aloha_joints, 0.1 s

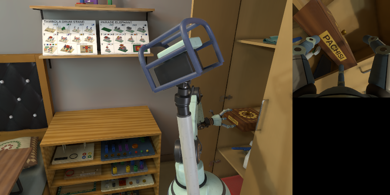R joints 90 54 99 63 -72 42, -275 -645 157, -85 -52 8, -42 76 50, 118, tips 0 -67 146, 58 33 146, -58 33 146. Torso joints 169. Base. Camera -113 874 858, 30 -88 -36, -94 -33 1
[1.578, 0.939, 1.732, 1.102, -1.251, 0.726, 0.83, 0.000, -0.067, 0.146, 0.058, 0.033, 0.146, -0.058, 0.033, 0.146, 0.169, 0.000, 0.000, 0.000]

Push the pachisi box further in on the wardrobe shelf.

[1.609, 0.960, 1.689, 1.082, -1.220, 0.708, 0.83, 0.000, -0.068, 0.147, 0.058, 0.033, 0.146, -0.058, 0.033, 0.147, 0.169, 0.000, 0.000, 0.000]
